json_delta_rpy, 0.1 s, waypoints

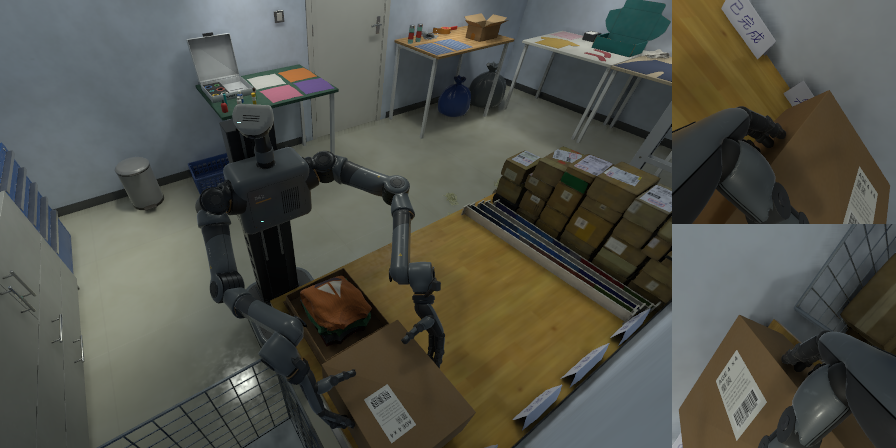R 813 -111 185, 37 89 -27, 64 -46 -61, 96, tips 17 -13 122, 29 105 124, 6 108 125, -18 107 121. L 807 127 183, 41 -87 -28, -62 -49 61, 96, tips 16 13 122, 29 -106 123, 6 -108 124, -18 -107 121. Base. Camera 1092 -308 1103, -64 37 -68, 50 87 0

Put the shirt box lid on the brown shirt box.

{"right": {"position": {"x": -0.4, "y": 1.0, "z": 13.3}, "rotation": {"roll": -0.1, "pitch": -0.6, "yaw": 0.8}, "thumb": {"thumb_x": 0.1, "thumb_y": 0.0, "thumb_z": 0.0}, "index": {"index_x": 0.1, "index_y": 1.7, "index_z": -0.2}, "middle": {"middle_x": 0.0, "middle_y": -2.2, "middle_z": -0.2}, "ring": {"ring_x": 0.5, "ring_y": -0.9, "ring_z": 0.1}}, "left": {"position": {"x": -1.4, "y": -1.4, "z": 12.6}, "rotation": {"roll": 0.4, "pitch": -0.1, "yaw": -0.8}, "thumb": {"thumb_x": 0.1, "thumb_y": -0.1, "thumb_z": 0.0}, "index": {"index_x": 0.1, "index_y": 0.0, "index_z": 0.0}, "middle": {"middle_x": 0.0, "middle_y": 4.0, "middle_z": 1.0}, "ring": {"ring_x": 0.0, "ring_y": -0.6, "ring_z": 0.1}}}
